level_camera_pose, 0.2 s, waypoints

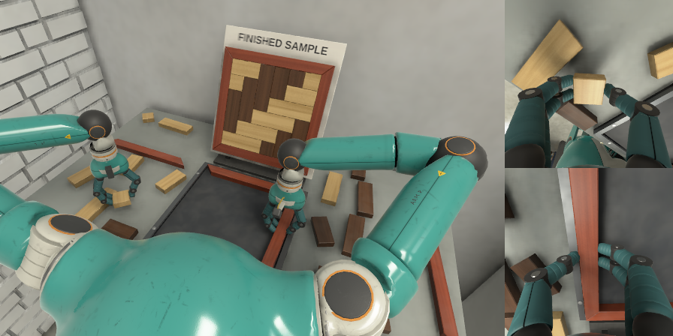R 99 645 489, -2 100 -9, -93 1 37, 24, tips 0 -21 145, 12 20 147, -12 20 146. L -355 632 580, 0 100 -2, 93 1 38, 39, tips 0 29 145, 12 -28 146, -12 -28 146. Base. Camera 680, 2 66 75, 100 -3 0
R525661372498600491407501537024t500500500i500500500m500500500 L411658395500600498593501538039t500500500i500500500m500500500 B500500500

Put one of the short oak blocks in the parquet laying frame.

R525662372499600493407501537009t500515495i500488496m500488496 L411658395501600499592500539024t500486496i500511497m500511497
